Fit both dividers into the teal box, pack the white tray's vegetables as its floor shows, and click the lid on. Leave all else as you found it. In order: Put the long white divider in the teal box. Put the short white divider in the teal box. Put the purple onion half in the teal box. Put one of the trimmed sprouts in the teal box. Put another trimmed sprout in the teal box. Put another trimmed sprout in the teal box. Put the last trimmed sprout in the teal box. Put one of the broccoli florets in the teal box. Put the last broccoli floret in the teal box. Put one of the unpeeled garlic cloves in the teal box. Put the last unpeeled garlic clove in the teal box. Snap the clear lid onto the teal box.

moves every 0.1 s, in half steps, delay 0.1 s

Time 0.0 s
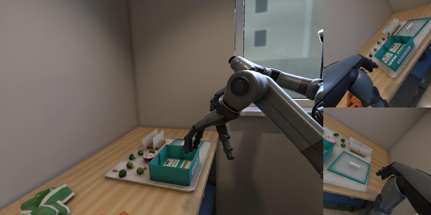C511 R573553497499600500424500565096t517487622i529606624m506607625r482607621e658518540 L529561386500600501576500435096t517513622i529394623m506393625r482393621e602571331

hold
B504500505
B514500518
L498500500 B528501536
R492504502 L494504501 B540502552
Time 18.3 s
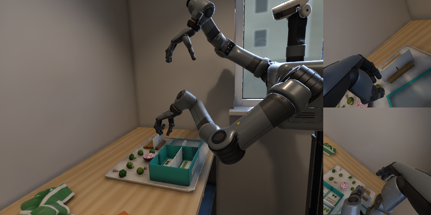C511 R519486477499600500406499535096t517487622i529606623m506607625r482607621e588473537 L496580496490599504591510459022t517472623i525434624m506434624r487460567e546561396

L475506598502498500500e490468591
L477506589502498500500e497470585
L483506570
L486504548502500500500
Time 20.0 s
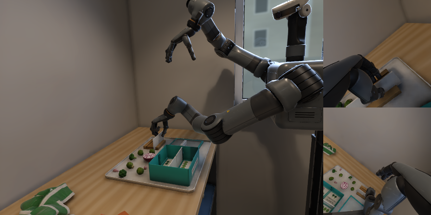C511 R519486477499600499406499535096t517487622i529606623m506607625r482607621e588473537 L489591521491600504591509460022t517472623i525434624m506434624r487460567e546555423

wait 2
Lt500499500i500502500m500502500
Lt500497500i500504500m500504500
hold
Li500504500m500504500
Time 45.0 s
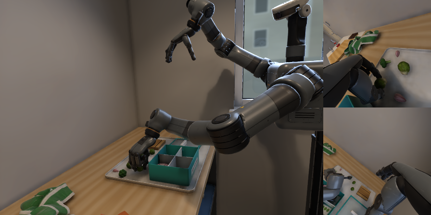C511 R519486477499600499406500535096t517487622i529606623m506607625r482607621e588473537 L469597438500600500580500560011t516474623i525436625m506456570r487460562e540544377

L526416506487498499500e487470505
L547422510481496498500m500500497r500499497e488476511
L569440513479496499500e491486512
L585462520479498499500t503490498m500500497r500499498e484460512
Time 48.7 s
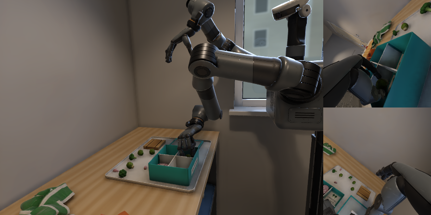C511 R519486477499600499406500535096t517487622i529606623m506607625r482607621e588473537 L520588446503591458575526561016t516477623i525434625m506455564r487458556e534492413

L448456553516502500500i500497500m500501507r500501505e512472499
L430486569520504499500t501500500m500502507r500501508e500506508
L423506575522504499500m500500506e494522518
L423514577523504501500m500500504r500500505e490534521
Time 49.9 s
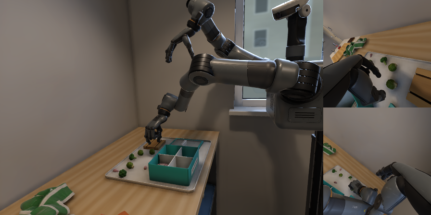C511 R519486477499600499406500535096t517487622i529606623m506607625r482607621e588473537 L482588486501600498579500561019t517478623i526429625m506456575r487459567e534502425

hold
hold
hold
L488518494t500504500i500496500
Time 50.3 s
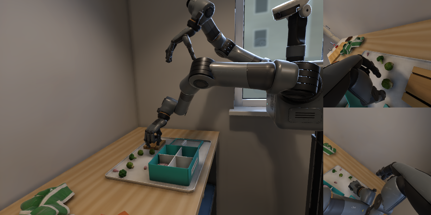C511 R520486477499600499406499535096t517487622i529606623m506607625r482607621e588473537 L481592486500600500579500561019t517478623i526429625m506456575r487459567e534504425

L477536491502502500500
L484540491i500496500
L495534497
L502526500
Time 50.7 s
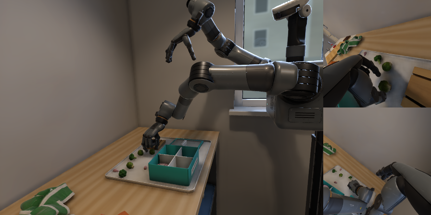C511 R519486477499600499406499535096t517487622i529606623m506607625r482607621e588473537 L478598485500600500580500560024t517482623i526426625m506456575r487459567e533508425

L500516502
L500508500
hold
hold
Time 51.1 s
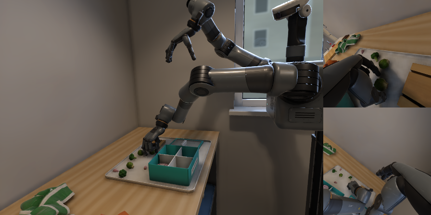C511 R520486477499600499406499535096t517487622i529606623m506607625r482607621e588473537 L478602485500600500580500560025t517482623i526425625m506456575r487459567e534511426

Lt500495500i500504500
hold
Lt500495500
Lt500496500i500504500
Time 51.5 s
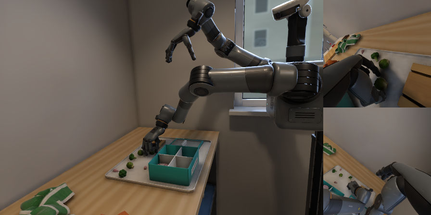C511 R519486477499600499406499535096t517487622i529606623m506607625r482607621e588473537 L478602485500600500580500560021t517479623i526427625m506456575r487459567e534511426

Lt500497500i500504500
Lt500497500i500504500
Lt500497500i500505500
Lt500497500i500505500
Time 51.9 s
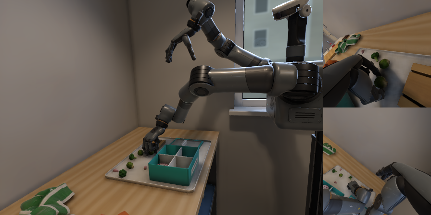C511 R519486477499600499406499535096t517487622i529606623m506607625r482607621e588473537 L478602485500600500580500560015t517475623i526430625m506456575r487459567e534511426

Lt500496500
Lt500499500i500503499
Lt501495499i500507498m500500498r500500498
Lt501491498i499510497m500500497r500500497
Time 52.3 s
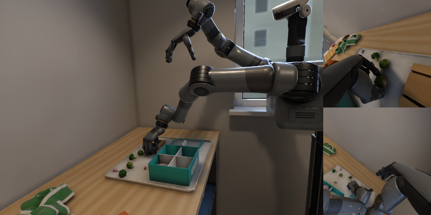C511 R520486477499600499406499535096t517487622i529606623m506607625r482607621e588473537 L478602485500600500580500560013t517473624i526431625m506456575r487459567e534511426

L500490500
L500474500t501490497i499509498m500500497r500500497
L505448495502498500500t501492498i499507499m500500497r500500497e497460488
L514424489505494495500t502495499i500504500m500500497e497442468
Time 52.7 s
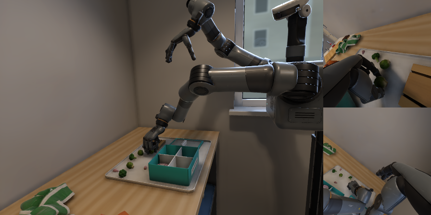C511 R519486477499600499406500535096t517487622i529606623m506607625r482607621e588473537 L478599485500600500580500560010t516472623i525434624m506456571r487459563e533510425

L531414474508490492500t502497499i500503499m500500497r500500497e495434450
L552426457511486487500t502495499i500505499m500500497e496434429
L569446443511484487500t501494499i500506498m500500497r500499498
L579470435511484487500t500493498i499507498m500500497r500499498
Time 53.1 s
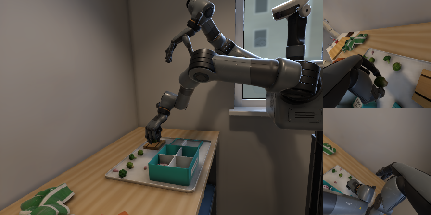C511 R520486477499600499406500535096t517487622i529606623m506607625r482607621e588473537 L487582478506599508574490566011t517472623i525434625m506456567r487459560e533493410

L585486431513484485500t500492498i499508498m500499498r500499498
L587496431513484485500t501491498m500499498r500499498e511476413
L585500433511484485500e516478418
L583500434511484485500t502491498i499508498r500499499e520484417
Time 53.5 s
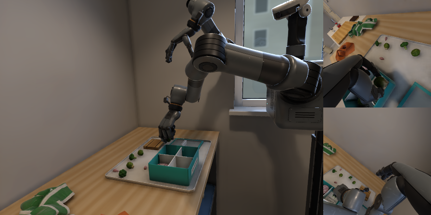C511 R519486477499600499406500535096t517487622i529606623m506607625r482607621e588473537 L503579466513597518566478572010t516471623i525435624m506455565r487458558e534489395

L573500442509486488500t502491498
L556500456506490490500
L535502474505494493500
L514502489t502493498i499507498
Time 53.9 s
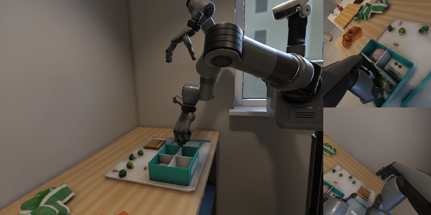C511 R520486476499600499406499535096t517487622i529606623m506607625r482607621e588473537 L519579455519595527556467576009t516471623i525435624m506455564r486457557e538486380

Lt502496499i500504499
Lt502497500i500503500m500500501r500501501
Lm500500502r500501502
L500510500m500501503
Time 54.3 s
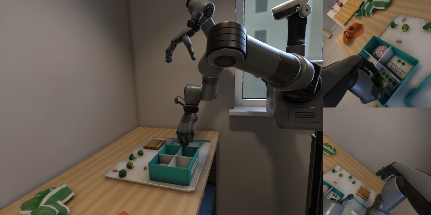C511 R519486477499600499406500535096t517487622i529606623m506607625r482607621e588473537 L520579453520594528555466576010t517471623i525434625m506455564r487458557e539486378

L498526502500502498500t501495499i500505499r500500502
L497542505
L497550503
L500554500e488520517
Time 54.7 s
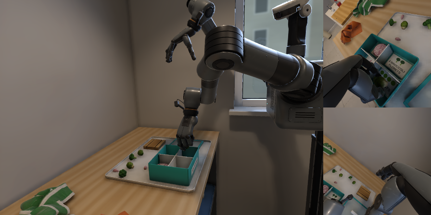C511 R520486477499600499406499535096t517487622i529606623m506607625r482607621e588473537 L520584454521594527555466576010t517472623i525434625m506456567r487458559e537489380

L500550500
L500542500
L502532500t500495499
L500518500m500500501
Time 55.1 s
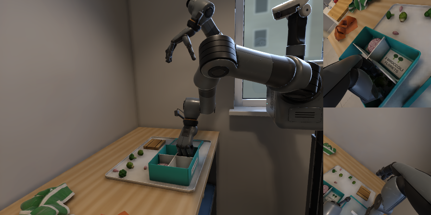C511 R519486477499600499406499535096t517487622i529606623m506607625r482607621e588473537 L520596454521594527555466576010t517472623i525434625m506456567r487458559e534495384

hold
hold
hold
L502498500t501497499i500502499
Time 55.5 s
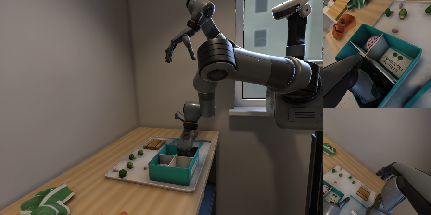C511 R519486477499600499406499535096t517487622i529606623m506607625r482607621e588473537 L520598454521594527555466576010t516471623i525434625m506456568r487458559e534495384

L500496500t501500500i500501500
L500496500t500501500i500499500
L500492500t500502500i500498500
L500476500t500502500i500498500
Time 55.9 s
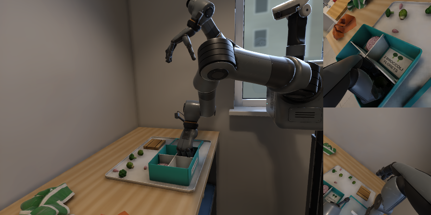C511 R519486477499600499406499535096t517487622i529606623m506607625r482607621e588473537 L520597454521594527555466576012t516473624i525433625m506456568r487458559e534495383

L500458500t500503500i500497500
L502434500t500505500i500496500m500500503r500501503
L498416502498502502500m500500505r500501505e519458485
L477418516495510505500m500500505r500501505e515458501
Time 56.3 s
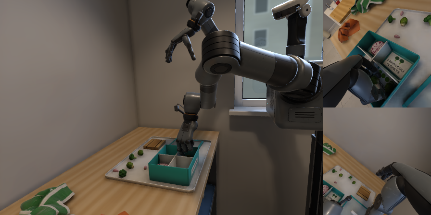C511 R519486477499600499406500535096t517487622i529606623m506607625r482607621e588473537 L520586454521594528555466576017t516477623i526429625m506456569r487459561e536491381

L455434529494518508500m500500504r500501504
L434472542492524510500
L419506549491528512500m500500502r500500502
L415526552491528512500i500501500r500500501e480520564
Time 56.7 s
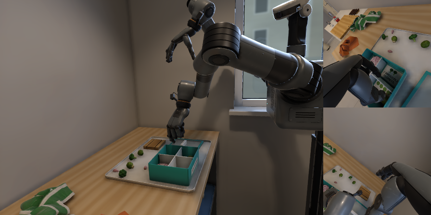C511 R520486477499600499406499535096t517487622i529606623m506607625r482607621e588473537 L509575460518596520568473569020t516478623i526428625m506456574r487460566e537485384

L414530553493528514500e482524566
L415530550493528514500e484530563
L417530550491528514500e487534560
L417532550491528516500e490538562
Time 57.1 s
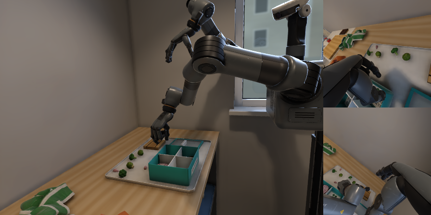C511 R520486477499600499406499535096t517487622i529606623m506607625r482607621e588473537 L488582472511599509584486552019t516478623i526429625m506456575r487460567e532493402

L417534550493528516500e493540561
L419530549493528514500
L428528543495524513500
L449528530496518511500
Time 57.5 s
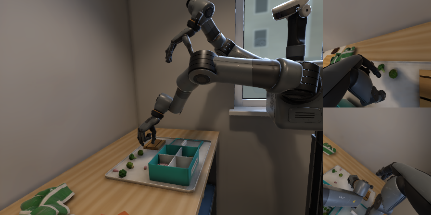C511 R519486477499600499406499535096t517487622i529606623m506607625r482607621e588473537 L472587481504600502593496536019t516478623i526429625m506456575r487460567e532499412

L469526517497512507500
L485518507
hold
hold
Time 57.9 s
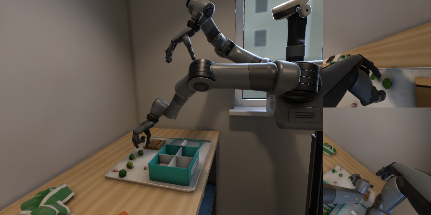C511 R519486477499600499406499535096t517487622i529606623m506607625r482607621e588473537 L466592484500600500595500530019t516478623i526429625m506456575r487460567e532506418

hold
L488520501t500504500i500496500
L476538501
L482542502
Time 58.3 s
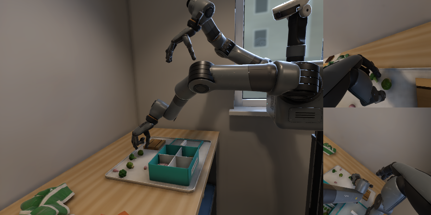C511 R520486477499600499406499535096t517487622i529606623m506607625r482607621e588473537 L464596484500600500595500530023t516481623i526426625m506456575r487460567e532510420

L492534502e503520514
L500526500t501501500
L502516500
hold
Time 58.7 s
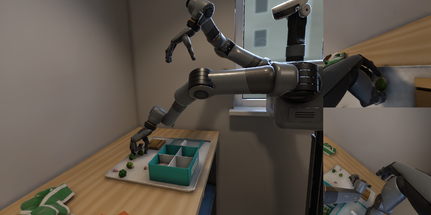C511 R519486477499600499406500535096t517487622i529606623m506607625r482607621e588473537 L463601484500600500596500530025t517482623i526425625m506456575r487460567e532513422

L500502500
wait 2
Lt500497500i500503500
Lt500495500i500505500
hold
Lt500496500i500506500
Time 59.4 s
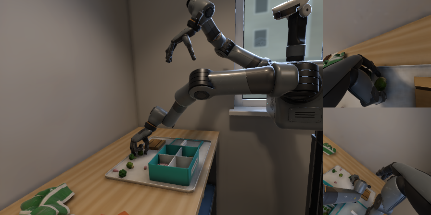C511 R520486477499600499406499535096t517487622i529606623m506607625r482607621e588473537 L463601484499600500595501530023t517480623i526426625m506456575r487460567e532514422

Lt500496500i500506500
Li500507499
Lt499496500i499508499
Lt499496500i499507499
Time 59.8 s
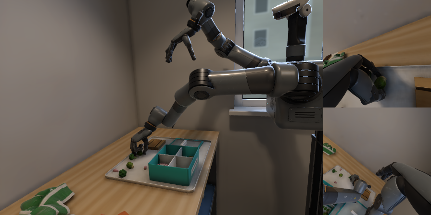C511 R520486477499600499406499535096t517487622i529606623m506607625r482607621e588473537 L463601484499600500595501530015t517476624i525432625m506456575r487460567e532514422

Lt500500499i500502500
Lt501496499i499505498m500500499r500500499
Lt502493498i499509497m500500497r500500497
Lt501490498i499510497
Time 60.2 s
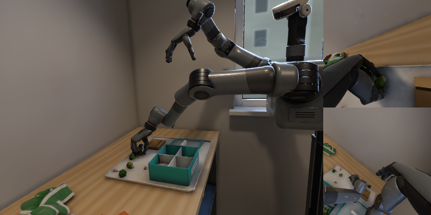C511 R520486477499600499406499535096t517487622i529606623m506607625r482607621e588473537 L463601484499600500595501530014t516475623i525433625m506456575r487460566e532514422

L500498500m500500497r500500497
L500484500m500500497r500500497
L502464500t502491498m500500497r500500497
L509440496500496500500t503491498m500500497r500500497
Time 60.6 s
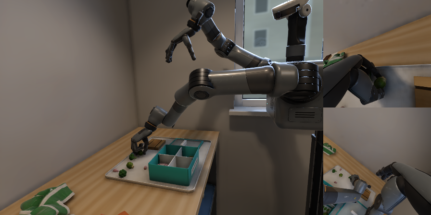C511 R519486477499600499406499535096t517487622i529606623m506607625r482607621e588473537 L463601484500600500596500530011t516473623i525435624m506456571r487460563e532513421

L520424489498490498500e500444482
L538422477497486495500i499508498m500500497r500499497e501436475
L558432466496482493500e502438465
L574454456496478493500e503446460
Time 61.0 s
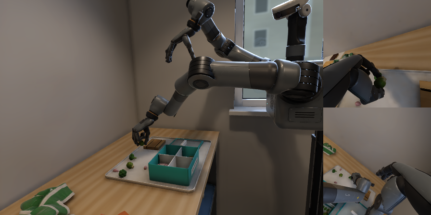C511 R519486477499600499406500535096t517487622i529606623m506607625r482607621e588473537 L468586482501600499593499536010t517472623i525436624m506456568r487459559e532502417

L583476452494478493500t502491498i499508498m500500497r500499498
L589490449494478491500
L591496448494478491500
L590500447494478491500i499508498m500499499r500499500e507474466
